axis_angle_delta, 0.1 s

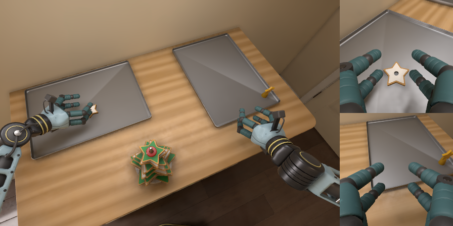R 592 -97 133, 84 22 -50, 26 -97 0, 35, tips 19 -26 131, 19 26 131, -19 27 131, -19 -27 131. L 602 470 70, 76 -41 -50, -47 -88 0, 44, tips 19 30 131, 19 -30 131, -19 -30 131, -19 30 132. Base. Camera 302 151 668, 45 1 -89, 9 -100 4

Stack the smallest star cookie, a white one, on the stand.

right position: 0.0 0.0 0.0; gripper: 3.5; thumb: 0.0 0.0 0.1; index: 0.0 0.0 0.0; middle: 0.0 0.0 0.0; ring: 0.0 -0.1 0.0
left position: 0.2 -0.1 -0.8; gripper: 4.5; thumb: 0.0 0.0 0.0; index: 0.0 0.0 0.0; middle: 0.0 0.0 0.0; ring: 0.0 0.0 0.0
